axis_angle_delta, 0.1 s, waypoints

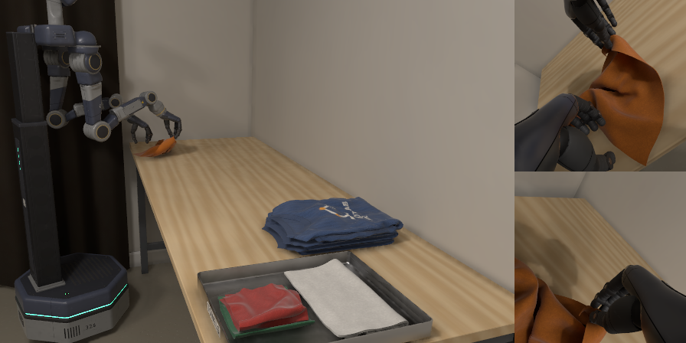R 519 -129 107, 9 -1 -100, 99 -8 9, 0, tips 14 37 126, 21 53 126, 3 51 127, -13 47 121, -28 49 109. L 409 18 64, 1 0 -100, -93 36 -1, 40, tips 15 -19 124, 21 -75 126, 4 -74 125, -13 -75 121, -27 -76 110. Base. Camera -544 -2214 577, 59 76 -27, 80 -60 2

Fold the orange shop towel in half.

right position: 0.0 0.0 0.0; rotation: 0.02 0.19 -0.98 0.7; gripper: 0.0; thumb: 0.2 1.8 -0.6; index: 0.0 -0.8 -0.3; middle: 0.1 -0.6 -0.3; ring: 0.0 0.0 0.0; little: 0.0 0.1 0.0
left position: -0.2 -1.2 -0.7; rotation: -0.41 -0.24 -0.88 1.7; gripper: 4.0; thumb: 0.0 0.0 0.1; index: 0.0 0.0 0.0; middle: 0.0 0.0 0.1; ring: 0.0 0.0 0.0; little: 0.0 0.0 0.0
base: 0.0 0.0 0.0
